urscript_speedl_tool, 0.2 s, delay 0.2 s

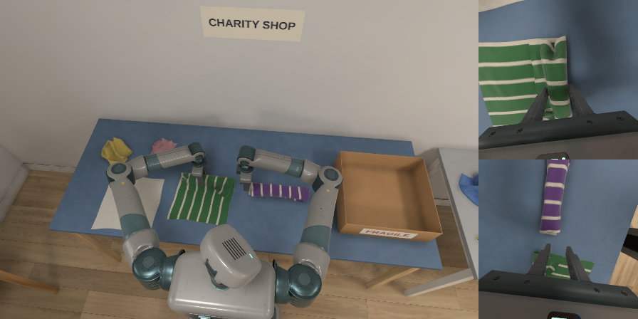R 14 1287 663, 0 100 0, -11 0 -99, 40. L -220 1389 752, 0 100 0, 10 0 99, 52. Base. Camera 2245, -1 85 53, 100 2 0

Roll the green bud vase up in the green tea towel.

speedl(in_tool([0.000, 0.000, 0.000, 0.00, 0.00, 0.00]), a=5) # right
rq_move(175) # right
speedl(in_tool([0.000, 0.000, 0.000, 0.01, -0.01, 0.00]), a=5) # left
rq_move(165) # left
set_base([0.000, 0.000, 0.00])
